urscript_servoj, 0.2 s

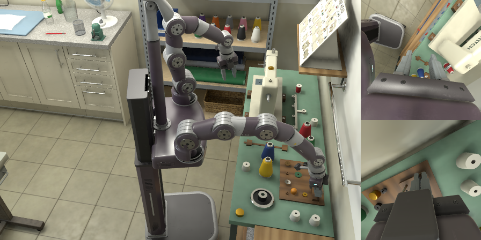R joints 10 67 8 57 -10 34 28, 634 -308 48, 22 -14 -97, -51 -86 1, 7. L joints 15 -15 5 133 0 49 -92, 296 250 328, 14 4 -99, 97 21 14, 44. Torso joints 730. Base. Camera 20 -1271 1418, 1 74 -67, 100 -5 -4
servoj([0.1681, 1.1755, 0.1315, 1.0020, -0.1728, 0.5997, 0.4940]) # right
rq_move(237) # right
servoj([0.2540, -0.2619, 0.0859, 2.3249, -0.0034, 0.8500, -1.6055]) # left
rq_move(136) # left
set_torso([0.730])
set_base([0.000, 0.000, 0.0000])

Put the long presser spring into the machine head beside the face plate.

servoj([0.1697, 1.1771, 0.1307, 1.0002, -0.1718, 0.6003, 0.4915]) # right
rq_move(255) # right
set_base([0.000, 0.000, 0.0001])
